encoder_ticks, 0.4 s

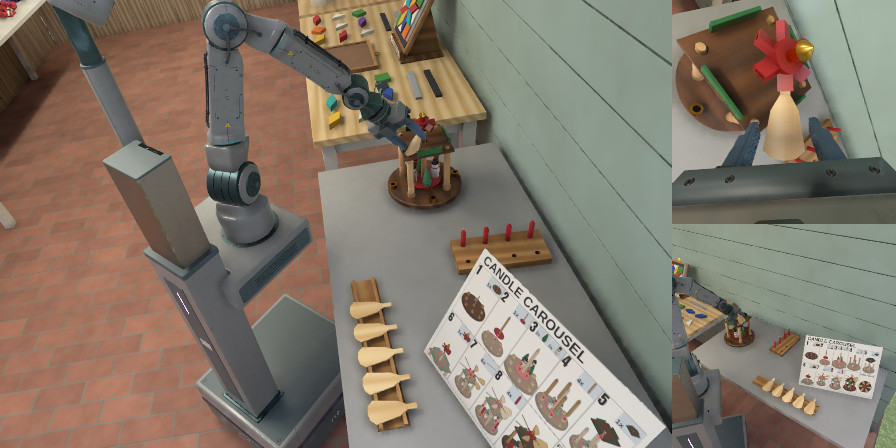R joints -17 14 -52 128 21 6 -73, 471 -279 237, 44 -44 -78, 24 -78 58, 58. Torso joints 484. Base. Camera -507 -926 1027, 51 53 -67, 62 -78 -14
1850,2204,1451,3510,2287,2112,1214,58,484,0,0,2048

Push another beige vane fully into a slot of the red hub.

1755,2190,1355,3522,2260,2125,1239,58,484,0,0,2048
